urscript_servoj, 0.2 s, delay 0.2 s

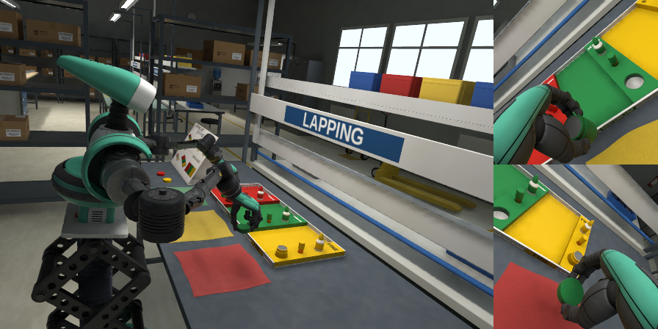R joints 93 82 -86 138 58 -71 63, 424 -236 988, 1 1 -100, 100 -2 1, 37, tips 15 19 124, 24 72 126, 6 71 126, -10 43 56, -22 42 51. L joints 69 47 -62 122 45 -91 64, 486 118 983, -1 0 -100, -100 -1 1, 35, tips 15 -20 125, 24 -69 125, 6 -72 125, -10 -43 56, -22 -42 51. Torso joints 261. Base. Camera 0 -1164 1491, 39 88 -27, 92 -37 11
servoj([1.6199, 1.4293, -1.5029, 2.4102, 1.0068, -1.2461, 1.0966]) # right
rq_move(156) # right
set_thumb([0.015, 0.019, 0.124]) # right
set_index([0.024, 0.072, 0.126]) # right
set_middle([0.006, 0.071, 0.126]) # right
set_ring([-0.010, 0.043, 0.056]) # right
set_little([-0.022, 0.042, 0.051]) # right
servoj([1.2064, 0.8235, -1.0735, 2.1315, 0.7803, -1.5886, 1.1170]) # left
rq_move(163) # left
set_thumb([0.015, -0.020, 0.125]) # left
set_index([0.024, -0.069, 0.125]) # left
set_middle([0.006, -0.072, 0.125]) # left
set_ring([-0.010, -0.043, 0.056]) # left
set_little([-0.022, -0.042, 0.051]) # left
set_torso([0.261])
set_base([0.000, 0.000, 0.0000])

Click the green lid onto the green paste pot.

servoj([1.6198, 1.4296, -1.5030, 2.4100, 1.0071, -1.2453, 1.0967]) # right
rq_move(196) # right
set_thumb([0.017, 0.034, 0.121]) # right
set_index([0.023, 0.064, 0.124]) # right
set_middle([0.006, 0.065, 0.124]) # right
set_ring([-0.011, 0.042, 0.056]) # right
set_little([-0.021, 0.042, 0.051]) # right
servoj([1.2554, 0.5627, -1.1419, 1.9181, 0.6808, -1.6294, 1.1533]) # left
rq_move(202) # left
set_thumb([0.016, -0.033, 0.122]) # left
set_index([0.023, -0.063, 0.124]) # left
set_middle([0.006, -0.064, 0.122]) # left
set_ring([-0.010, -0.044, 0.056]) # left
set_little([-0.021, -0.042, 0.051]) # left
